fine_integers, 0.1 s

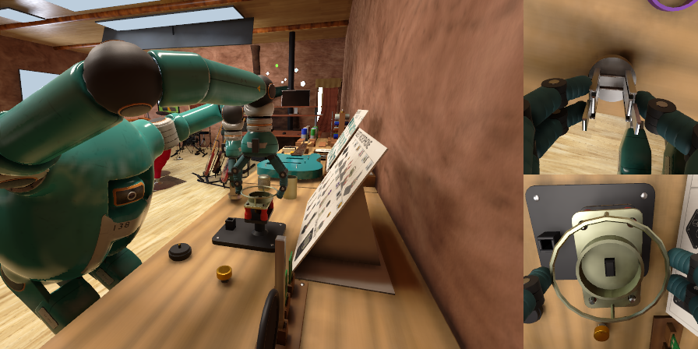R 513 18 129, 0 0 -100, 100 0 0, 90, tips 0 -56 145, 12 51 147, -12 52 146. L 364 250 77, 0 1 -100, 12 -99 -1, 31, tips 0 25 145, 12 -23 146, -12 -23 146. Base. Camera 657 -566 328, -22 94 -26, 97 23 -1
51269,1758,12891,-22204,-22214,-11,9020,0,-5556,14545,1151,5144,14662,-1152,5205,14616,36352,25017,7708,-31255,-1955,32,3138,0,2545,14514,1151,-2258,14632,-1152,-2349,14600,0,0,0

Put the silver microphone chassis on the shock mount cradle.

51262,1747,13059,-22203,-22212,-18,9394,0,-5811,14545,1151,5395,14663,-1151,5456,14618,37891,22454,11289,-31271,-1751,42,1663,0,1796,14331,1152,-1508,14446,-1152,-1894,14503,-1,-3,-1
